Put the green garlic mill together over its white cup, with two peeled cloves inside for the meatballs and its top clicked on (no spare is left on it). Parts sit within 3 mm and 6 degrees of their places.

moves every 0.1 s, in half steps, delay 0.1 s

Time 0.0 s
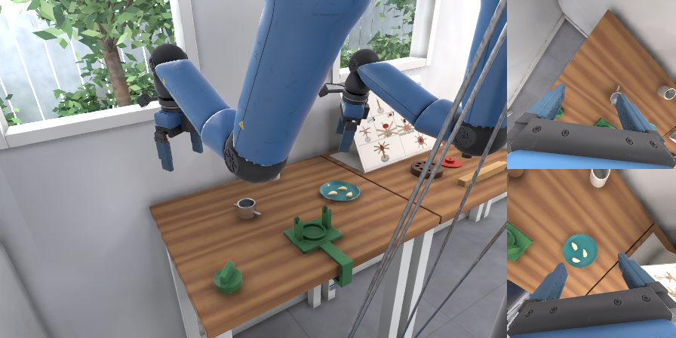C525 R560591478485597519514483597094e606558401 L452578433495599510555494583094e498548367

hold
R494502503501500501500
R487506507501502504482
R475514517503504508500
R455524528506506514500
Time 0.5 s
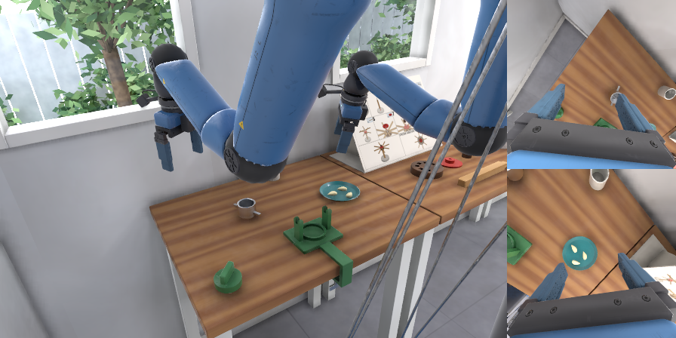C525 R558592480483597520516483597094e606558401 L452578433495599510555494583094e498548367

R439534536506508520500
R432538540506510525500
R428538541507512527500
R428536538509514528500
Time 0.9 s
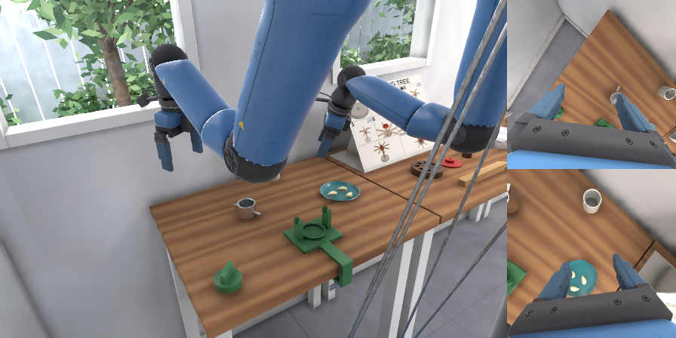C525 R545599488470592526525482595076e603558405 L452578433495599510555494583094e498548367

R428534536506516531500
R429534534504518533500
R435532531504518530500
R442528527503518528500
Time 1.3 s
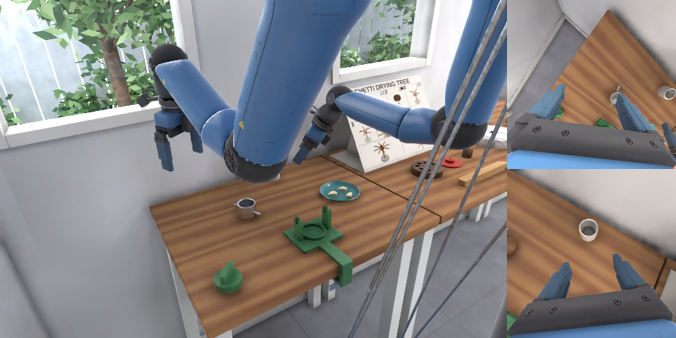C525 R529607496455582534541485590076e600558409 L452578433495599510555494583094e498548367

R451524524501518527500
R456522521501516527500
R463518520501516524500
R469516517500516520500
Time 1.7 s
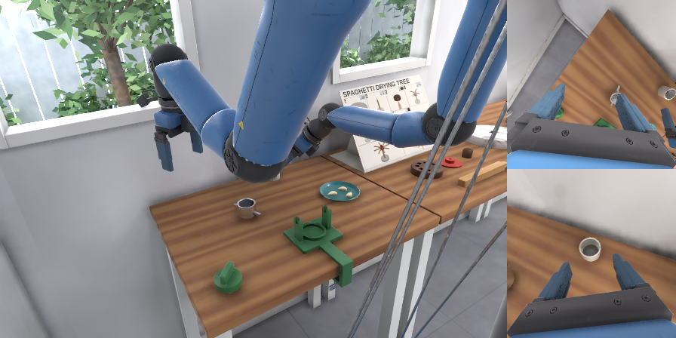C525 R518613501444572541554494584076e597557413 L452578433495599510555495583094e498548367

R477512511500512517500
R487508507500508511500
R493502504500504506500
hold
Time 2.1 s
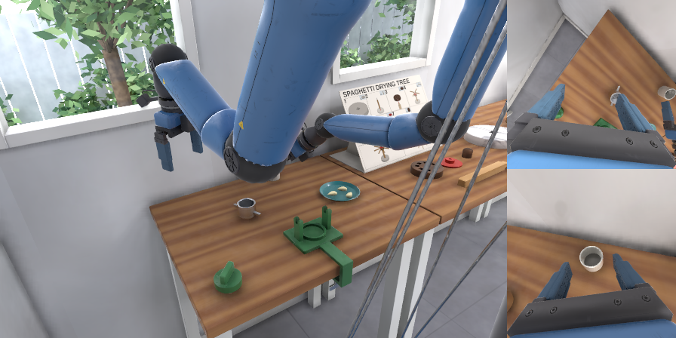C525 R514616504441566546561500579076e595557415 L452578433495599510555494583094e498548367

hold
R500502500
R496508504
R490514507
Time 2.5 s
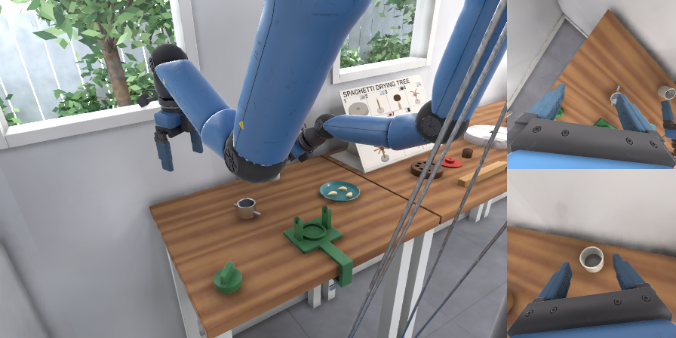C525 R513616504440566546561500579076e595557415 L452578433495599510555494583094e498548367

R480526511
R475536517
R476536518
R479532516
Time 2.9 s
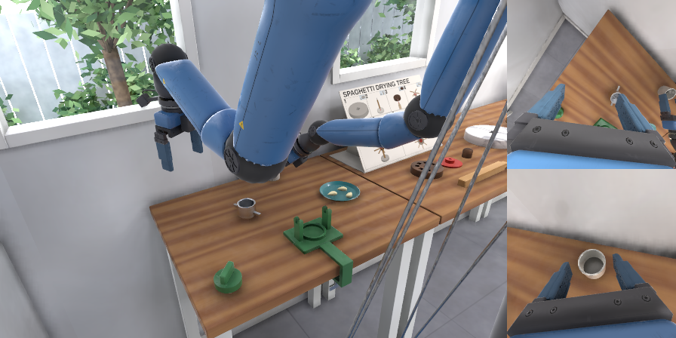C525 R509622507440566546561500579076e591555420 L452578433495599510555494583094e498548367

R483522511
R490512507
hold
hold
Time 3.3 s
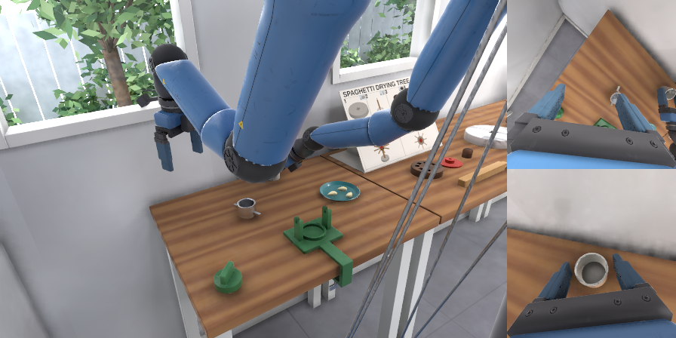C525 R506627510440566546561500579076e586553426 L452578433495599510555495583094e498548367

R500500500500500500464
R500500500
hold
hold
hold
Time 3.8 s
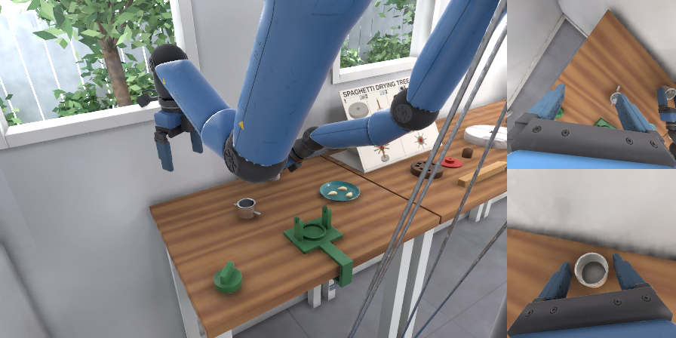C525 R506627510440566546561500579069e585553426 L452578433495599510555494583094e498548367

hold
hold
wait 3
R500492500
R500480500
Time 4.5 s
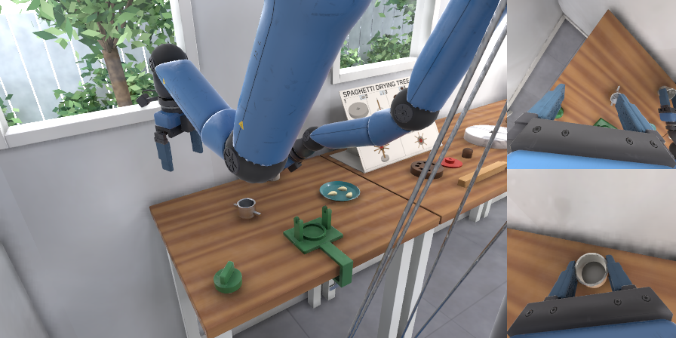C525 R506627510440566546561500579053e585553426 L452578433495599510555494583094e498548367

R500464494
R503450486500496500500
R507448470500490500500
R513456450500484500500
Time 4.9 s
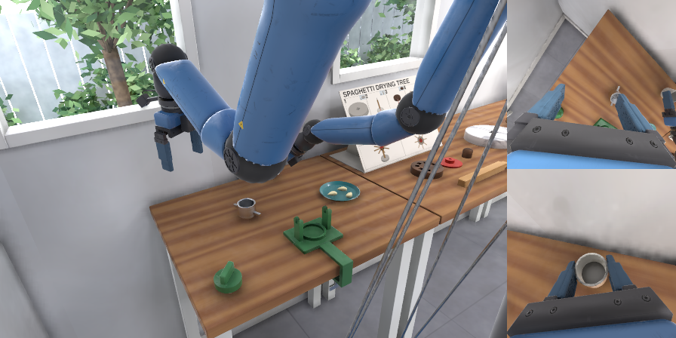C525 R506620508440566545560500580054e588554423 L452578433495599510555495583094e498548367

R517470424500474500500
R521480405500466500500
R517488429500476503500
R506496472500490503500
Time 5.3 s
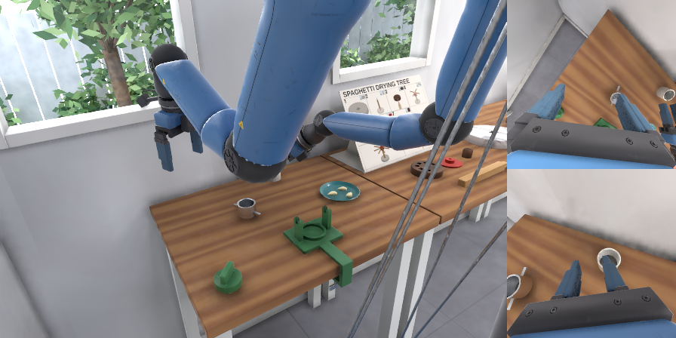C525 R510612493433566534545500589040e597558411 L452578433495599510555494583094e498548367

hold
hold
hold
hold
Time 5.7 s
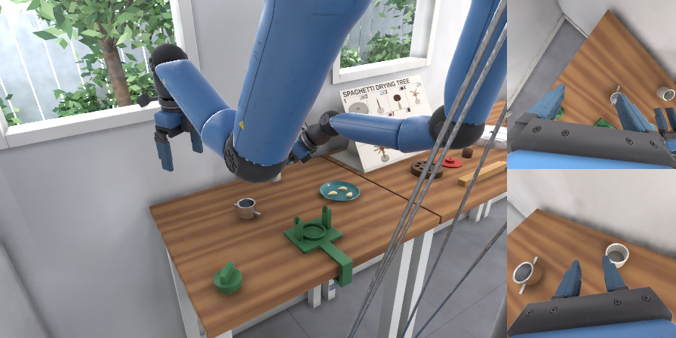C525 R510612489431566531541500591040e599558409 L452578433495599510555494583094e498548367

hold
R503500506500504500500
R506502514500508500536
R507506527500514500500
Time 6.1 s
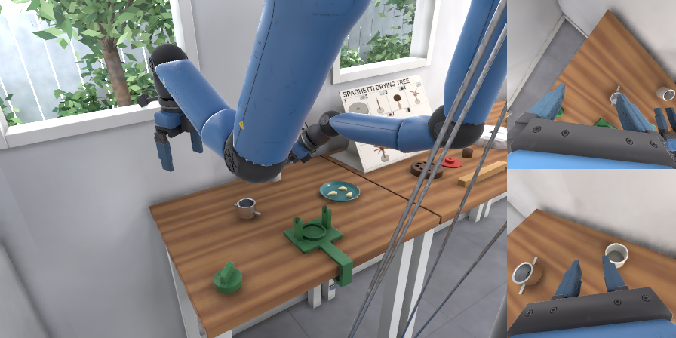C525 R510612490431566532542500591040e599558409 L452578433495599510555494583094e498548367

R510510538500520500500
R513510541500522500500
R514510540500522500500
R513508530500518500500
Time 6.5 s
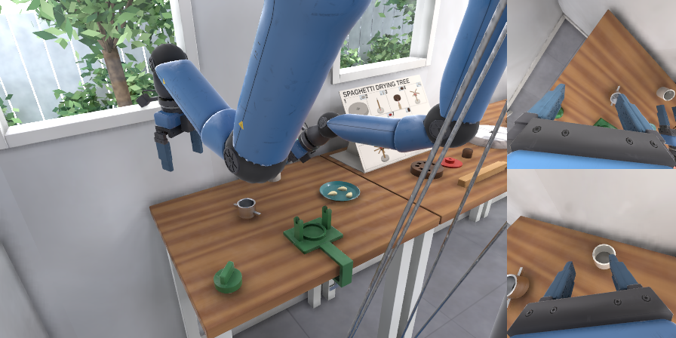C525 R513614497436566540554500584070e598558411 L452578433495599510555494583094e498548367

R507504518501510499500
R503502508
R500500503500502500500
hold
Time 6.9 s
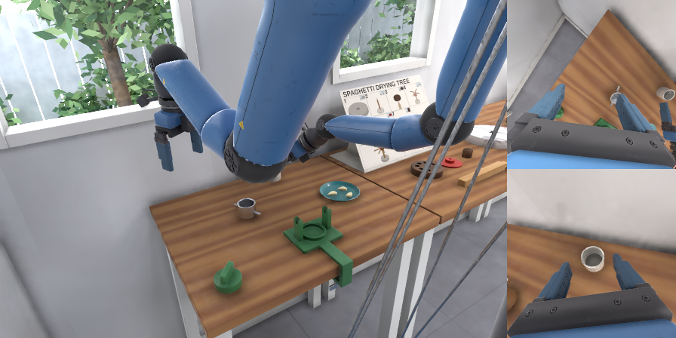C525 R514615502440566546561500580076e596557413 L452578433495599510555494583094e498548367

R501498499
R501498499
R500500500
R494506503
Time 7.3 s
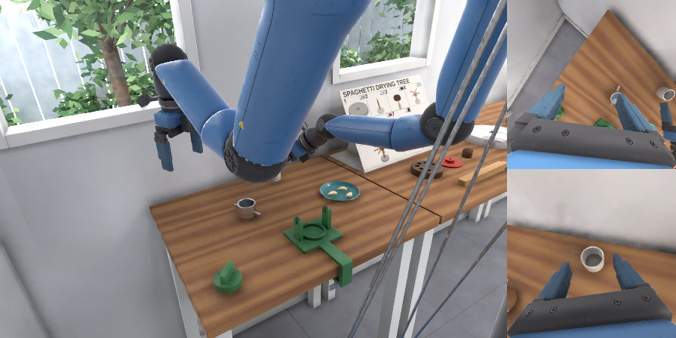C525 R514615502440566546561500579076e597557413 L452578433495599510555494583094e498548367

R490514507
R483526514
R476536518
R473538518
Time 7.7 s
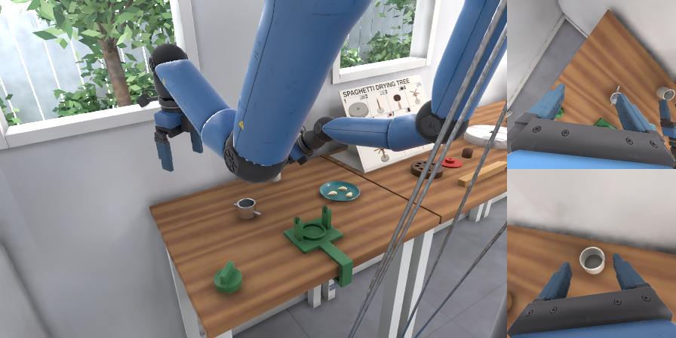C525 R512618504440566546561500579076e594557416 L452578433495599510555494583094e498548367

R476534518
R482524513
R490512507
R497504503
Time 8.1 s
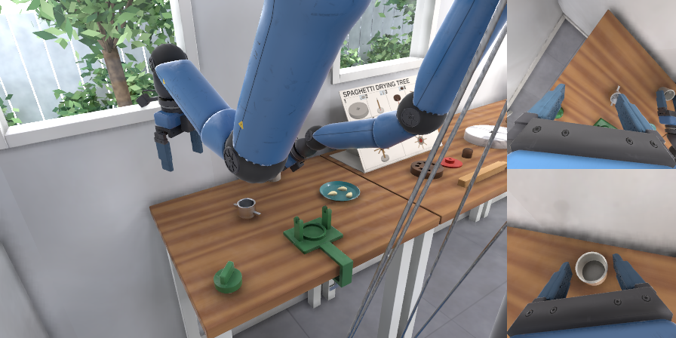C525 R507626508440566546561500579076e588554424 L452578433495599510555495583094e498548367

hold
hold
R500500500500500500464
hold
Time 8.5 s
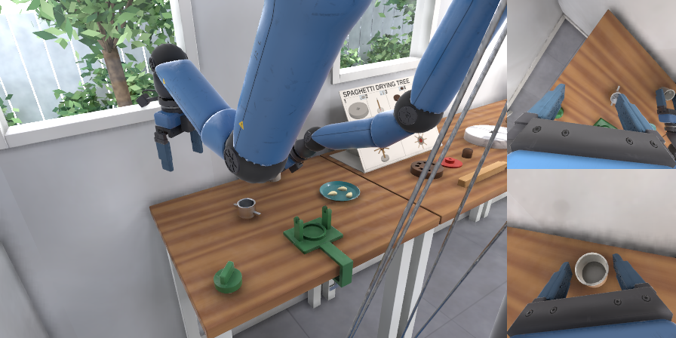C525 R506626508440566546561500579076e587554424 L452578433495599510555494583094e498548367

hold
hold
R501498499
hold
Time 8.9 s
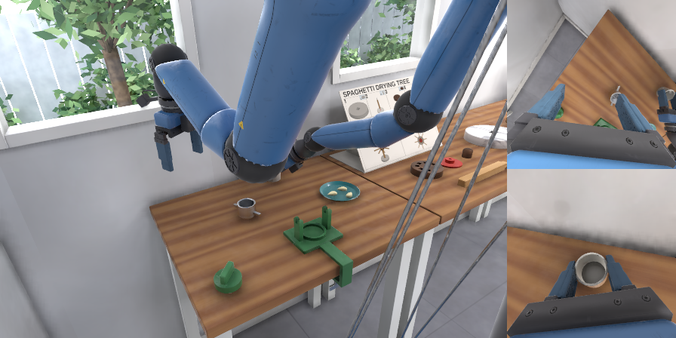C525 R506627508440566546561500579052e587554425 L452578433495599510555494583094e498548367

hold
hold
R500490500
R500480500
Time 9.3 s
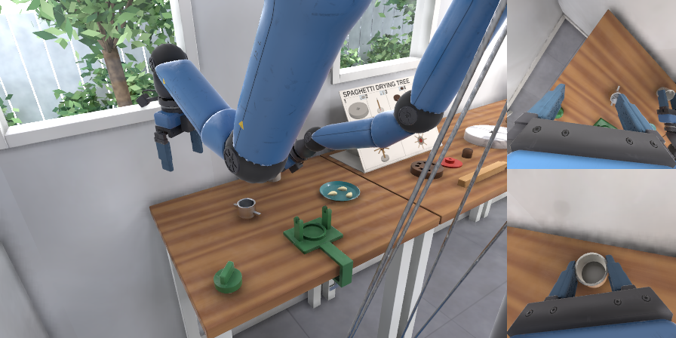C525 R507626508440566546561500579052e587554424 L452578433495599510555494583094e498548367

R500464494500498500500
R503452486500496500500
R507450470500490500500
R511456449500482500500
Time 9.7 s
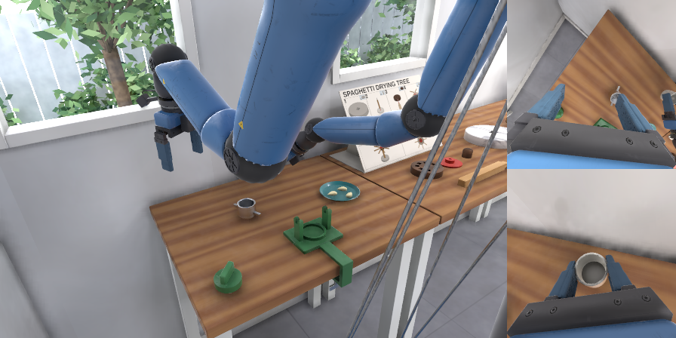C525 R507618506440566545559500581052e590555421 L452578433495599510555494583094e498548367

R518468425500474500500
R521478405500468500500
R522484398500466503500
R522486398500464503500
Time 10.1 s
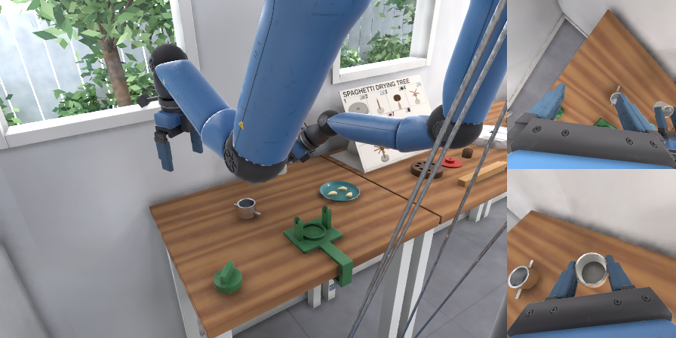C525 R511611488432566532542500591052e599558410 L452578433495599510555494583094e498548367

R522488401500464500500
R524488400500464500500
R525488395499464501500
R527486391499462501500
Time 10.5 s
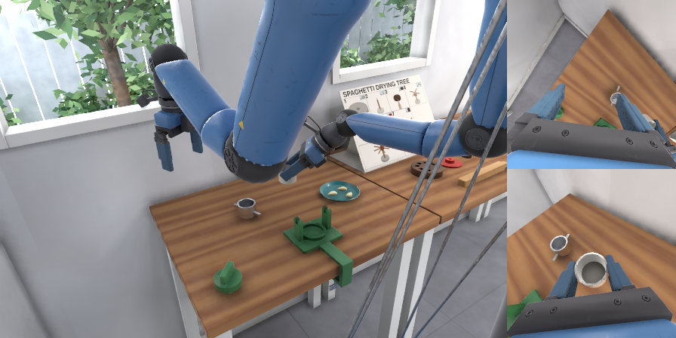C525 R516609466426566513517499599052e608558398 L452578433495599510555494583094e498548367

R525486392499462501500
R525488398499464501500
R525488398500466500500
R527490400500466500500
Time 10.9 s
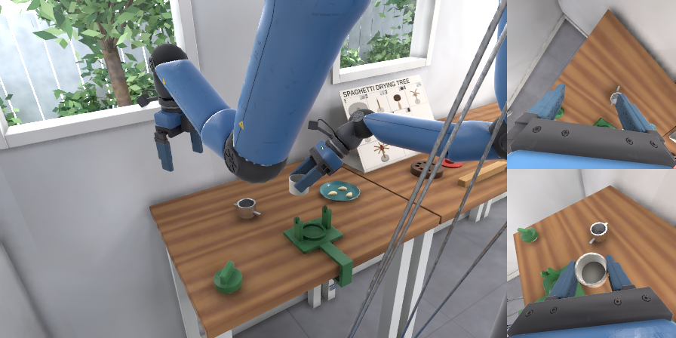C525 R522606443425566492490500599052e616557388 L452578433495599510555494583094e498548367

R525498407497468500500
R522510418497472500500
R515526442500480500500
R510540467500488500500
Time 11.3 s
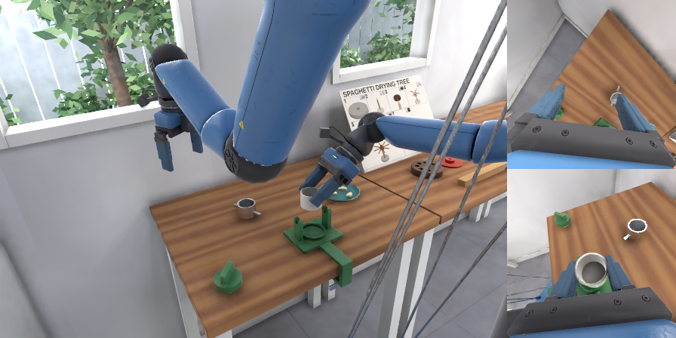C525 R527606424429566476468500595052e624554382 L452578433495599510555494583094e498548367

R506548486
R501550496500498500500
R500538500
R500520500
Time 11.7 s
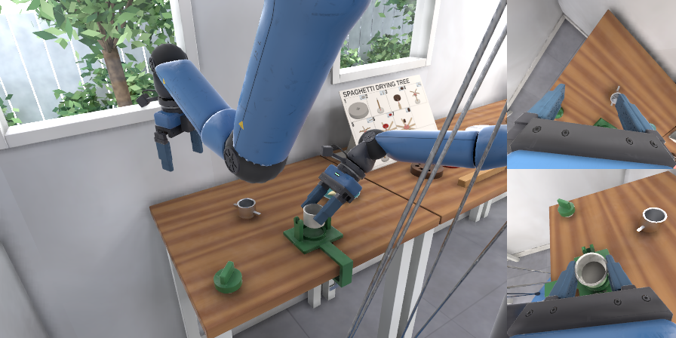C525 R528617421430566473464500593052e624555383 L452578433495599510555495583094e498548367

R500508500
hold
hold
R500502500
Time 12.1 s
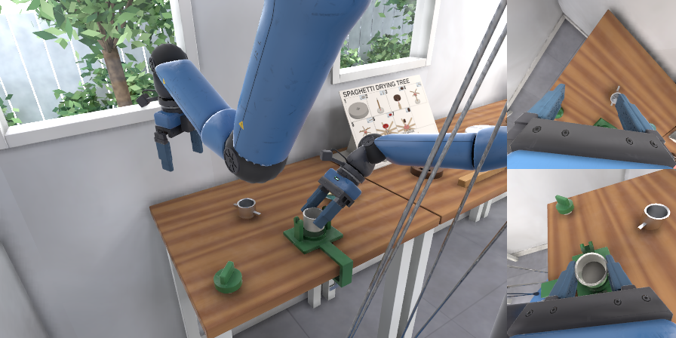C525 R528618421430566473464500593052e623555384 L452578433495599510555494583094e498548367

R499506501
R497512503
R499516501
R500516500
